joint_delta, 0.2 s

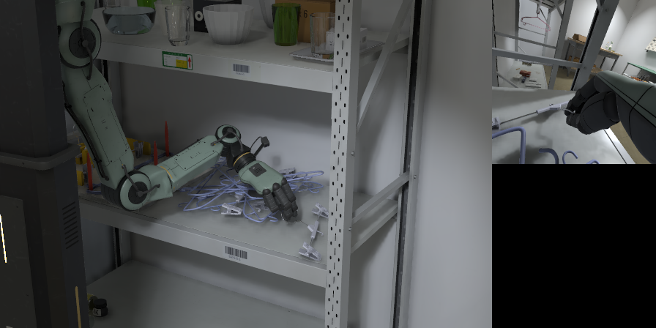R joints 20 13 90 -58 -97 103, 488 -359 59, 12 -43 -89, -61 -74 28, 0, tips 20 51 148, 31 64 150, 8 62 149, -14 50 70. Torso joints 604. Base. Camera -1274 -1101 901, 84 41 -35, 44 -90 -1

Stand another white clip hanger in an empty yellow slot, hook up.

R498521480434498460501t500505499i499497499m500497499r500501498 B500500500
